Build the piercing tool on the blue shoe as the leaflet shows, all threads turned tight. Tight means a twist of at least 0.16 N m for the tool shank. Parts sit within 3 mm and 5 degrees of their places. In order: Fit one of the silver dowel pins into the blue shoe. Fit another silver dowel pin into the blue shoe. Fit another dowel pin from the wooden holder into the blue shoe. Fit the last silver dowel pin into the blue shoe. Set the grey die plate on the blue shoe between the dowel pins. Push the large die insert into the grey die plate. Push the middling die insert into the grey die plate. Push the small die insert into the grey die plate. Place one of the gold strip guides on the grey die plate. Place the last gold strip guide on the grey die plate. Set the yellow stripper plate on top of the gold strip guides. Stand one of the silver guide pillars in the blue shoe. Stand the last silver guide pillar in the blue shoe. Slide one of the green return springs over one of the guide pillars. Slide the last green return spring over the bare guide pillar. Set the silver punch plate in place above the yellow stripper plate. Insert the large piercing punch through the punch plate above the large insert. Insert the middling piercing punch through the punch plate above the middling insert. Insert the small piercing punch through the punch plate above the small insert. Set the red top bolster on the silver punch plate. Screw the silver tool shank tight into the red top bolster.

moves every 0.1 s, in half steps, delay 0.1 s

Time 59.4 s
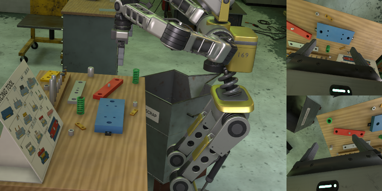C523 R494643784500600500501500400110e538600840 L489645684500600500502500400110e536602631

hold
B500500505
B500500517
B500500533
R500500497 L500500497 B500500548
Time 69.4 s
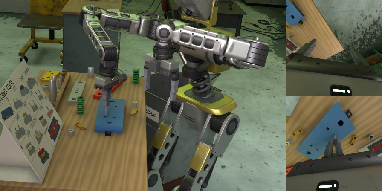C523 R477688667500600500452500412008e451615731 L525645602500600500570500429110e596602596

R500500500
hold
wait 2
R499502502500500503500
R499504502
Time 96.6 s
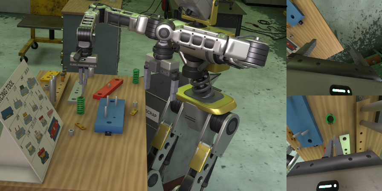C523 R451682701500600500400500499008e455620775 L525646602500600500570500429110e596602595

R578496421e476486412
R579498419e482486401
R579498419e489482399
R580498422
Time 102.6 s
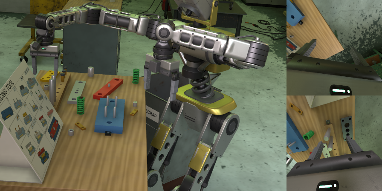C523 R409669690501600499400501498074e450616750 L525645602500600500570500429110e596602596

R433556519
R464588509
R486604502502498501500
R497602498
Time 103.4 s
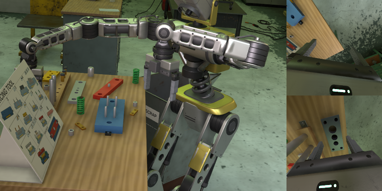C523 R394697694500600500400500498074e449629739 L525645602500600500570500429110e596602595

R498508499
R500504500
hold
hold
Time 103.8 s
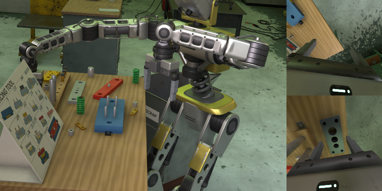C523 R394700694500600500400500498074e449631738 L525645602500600500570500429110e596602595

hold
R499510502
R499520502
R500528500
R500530500
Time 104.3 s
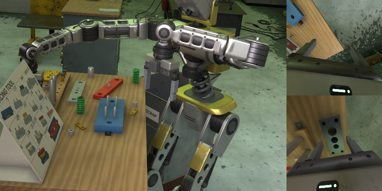C523 R394702694500600500400500498074e449632738 L525645602500600500570500429110e596602595

R500524500
R500514500
R500506500
hold
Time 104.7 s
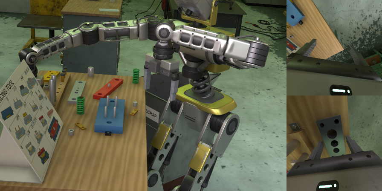C523 R394707694500600500400500498074e450635736 L525645602500600500570500429110e596602595

hold
R500500500500502500473
hold
hold
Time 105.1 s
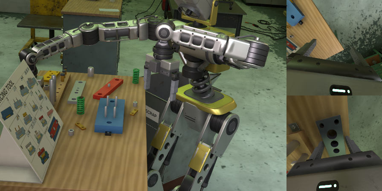C523 R394708694500600500400500498057e450635736 L525645602500600500570500429110e596602595

hold
R500498500
R500488500
R500470500
R500434500
R500404497
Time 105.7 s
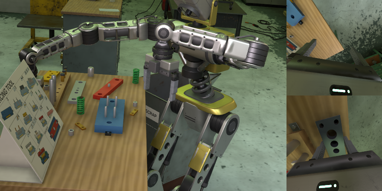C523 R394706695500600500400500498058e450634737 L525646602500600500570500429110e596602595

R501382498
R503378500
R506380499
R518390498
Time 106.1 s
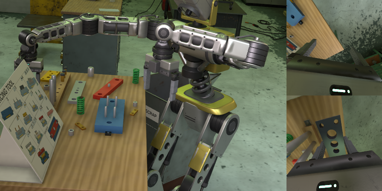C523 R394685694500600500400500499058e449624741 L525645602500600500570500429110e596602596

R551416490e504456540
R586448485e504468560
R606476485e504484560
R609488484e506494551
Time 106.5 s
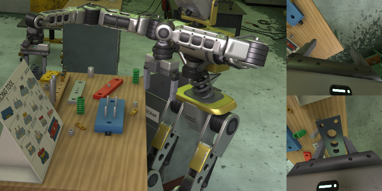C523 R404668693500600500400500499058e450615749 L525645602500600500570500429110e596602596

R610496483e505496535
R612496481e505496528
R614496481e503498517
R613496479e503492507
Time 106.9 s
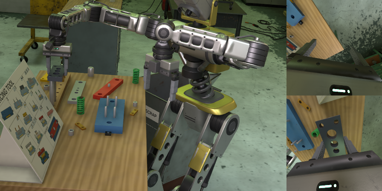C523 R427668689500600500400500499058e451614758 L525645602500600500570500429110e596602596

R612496481
R612496481
R614496481
R613496479
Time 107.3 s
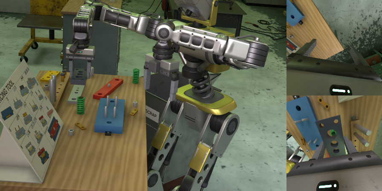C523 R451668686500600500400500499058e451613758 L525645602500600500570500429110e596602596

R612500481
R606510482
R585538484e496504453
R557566489e496516460
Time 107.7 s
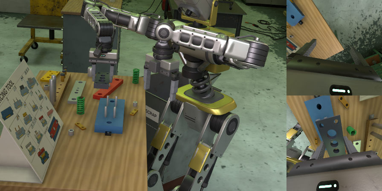C523 R474670682500600500400500499058e450612750 L525645602500600500570500429110e596602596

R528572495e496526475
R511560498e495524489
R503536500e499518492
R500518500e498510499
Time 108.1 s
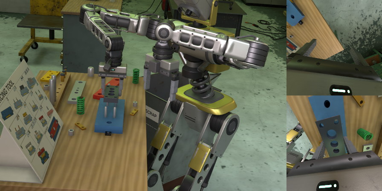C523 R482684681500600500400500499058e449616744 L525645602500600500570500429110e596602596

Re500502500
R500498500
hold
hold
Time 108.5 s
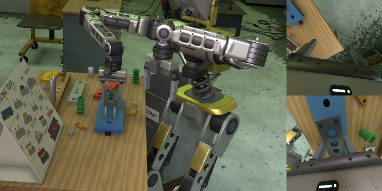C523 R481687681500600500400500499058e449618744 L525645602500600500570500429110e596602595

hold
R501496498
R501496498499502502500
R501498498
R500502500
R500504500
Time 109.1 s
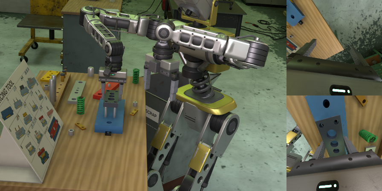C523 R482687681500600500400500500058e449618743 L525645602500600500570500429110e596602596

R500504500
R501506498
R501506498
R501504498
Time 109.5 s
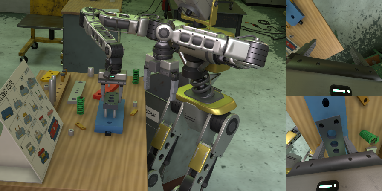C523 R481690681500600500400500499058e449619743 L525645602500600500570500429110e596602596

R500504500
R500506500
R500506500
R501504498
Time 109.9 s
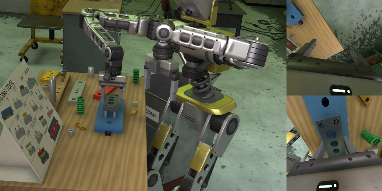C523 R482692681500600500400500499058e449621743 L525645602500600500570500429110e596602596

R501504498
R501504498
R501504498
R501504498
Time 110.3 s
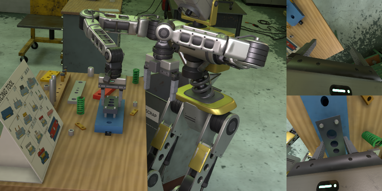C523 R482695681500600500400500500058e449622742 L525645602500600500570500429110e596602596

R501506498
R501506498
R501504498
R501504498
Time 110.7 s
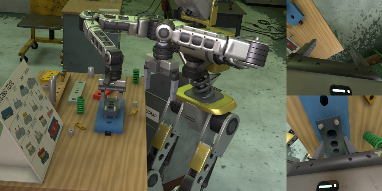C523 R482697681500600500400500500058e449623742 L525645602500600500570500429110e596602596

R501506498
R501506498
R501504498
R501502498e500496497 Le500500500
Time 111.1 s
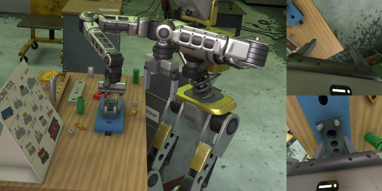C523 R482699681500600500400500500058e449624742 L525645602500600500570500429110e596602596

Re500496497 Le500500500
hold
hold
R500494500500500500500
hold
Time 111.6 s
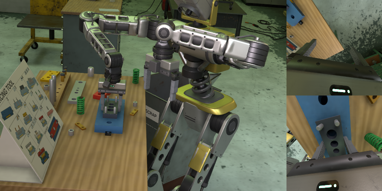C523 R482700681500600500400500500058e449624741 L525645602500600500570500429110e596602595

hold
hold
R501500498500500500510
hold
hold
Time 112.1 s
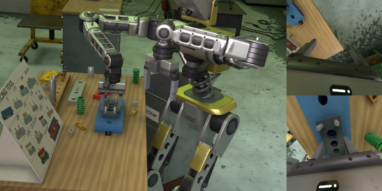C523 R481699680500600500400500500068e449624741 L525645602500600500570500429110e596602595

hold
R500498503
R500488503
R499470502499500502500
R496442502
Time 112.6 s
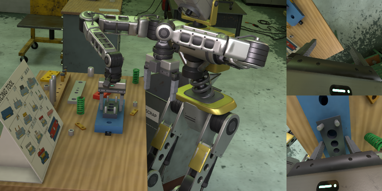C523 R482698681500600500400500500068e449623742 L525645602500600500570500429110e596602595

R484428513
R457440536
R433466556
R422490565
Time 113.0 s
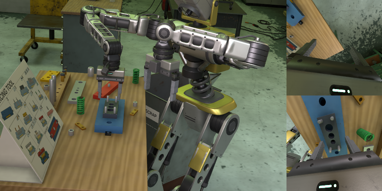C523 R477686684499600499400499500068e449618749 L525645602500600500570500429110e596602595

R417506569e518510592
R417512569e523508585
R417512569
R417512569
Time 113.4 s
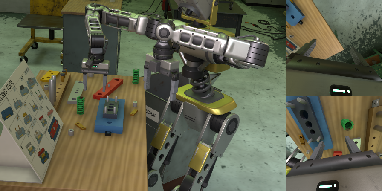C523 R460686698500600499400500500068e453620769 L525645602500600500570500429110e596602595

R416512570
R417512569
R417510569502498501474
R417510569
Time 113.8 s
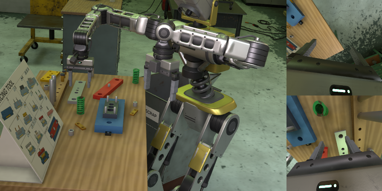C523 R442688713500600499400500500068e459623783 L525645602500600500570500429110e596602596

R417512569
R418512567500500500500
R417510566
R415510567
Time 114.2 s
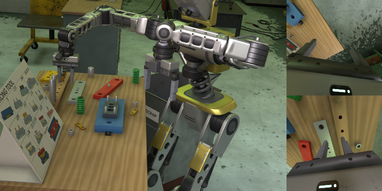C523 R425691727500600500400500499042e462625788 L525645602500600500570500429110e596602596

R418512567
R423514563
R436520553e487496484
R458530534e487498484
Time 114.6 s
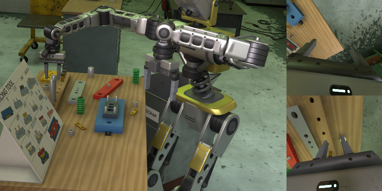C523 R407693742500600499400500499042e462626788 L525645602500600500570500429110e596602596

R480536518e489502487
R494528505e493506493
R497516500e495504497
R498506499500500500500e497502498
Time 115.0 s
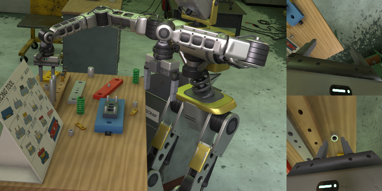C523 R402700747500600500400500499042e460626785 L525646602500600500570500429110e596602595

Re498500499
hold
hold
R500510500
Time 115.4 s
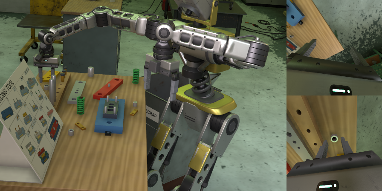C523 R401700746500600500400500499042e460626784 L525645602500600500570500429110e596602595

R500520500
R500524500
R500524500
R500518500
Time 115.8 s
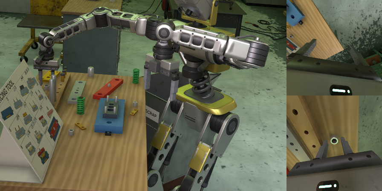C523 R401704746500600500400500499042e459627784 L525645602500600500570500429110e596602595

R500512500
hold
R500502500
R500500500500500500473
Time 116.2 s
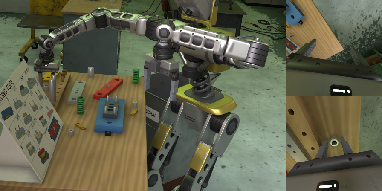C523 R401706746500600500400500499042e459627783 L525645602500600500570500429110e596602595

hold
hold
hold
R500498500
R501488498
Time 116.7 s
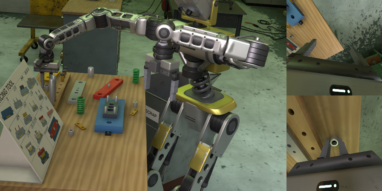C523 R401707746500600500400500499025e459627783 L525645602500600500570500429110e596602595

R502474497
R516456484
R534446470
R555454451
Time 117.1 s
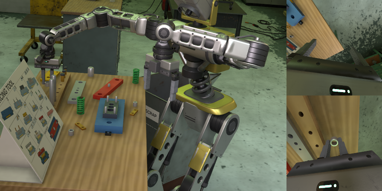C523 R404700744500600500400500499025e460626785 L525645602500600500570500429110e596602595

R570474439
R577486430
R579486426
R581486427e493492485
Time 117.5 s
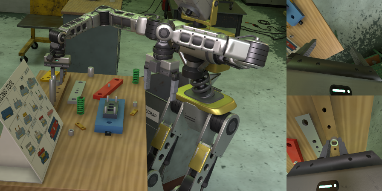C523 R418694731500600500400500499025e462625787 L525645602500600500570500429110e596602595

R580486429e489490477
R579488426e485488472
R579488426
R579486426
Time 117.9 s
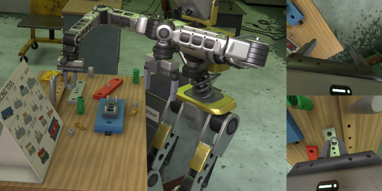C523 R435691715500600500400500499025e459624783 L525646602500600500570500429110e596602595

R580486429
R580486429
R578486428
R579486426e477482422
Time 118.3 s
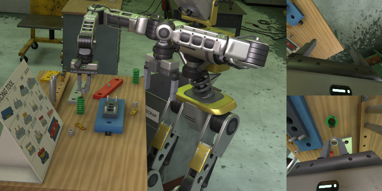C523 R452688700500600500400500499025e454622773 L525645602500600500570500429110e596602596

R579488426e480482415
R579486426e485480411
R580488429
R575494433
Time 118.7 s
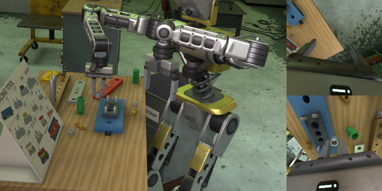C523 R469686685500600500400500499025e450618755 L525645602500600500570500429110e596602595

R567506440
R545524458
R522538479
R506532495
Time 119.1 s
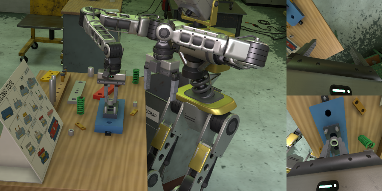C523 R481688674500600500400500499025e450618737 L525645602500600500570500429110e596602596

R500520500
hold
R497504500
hold
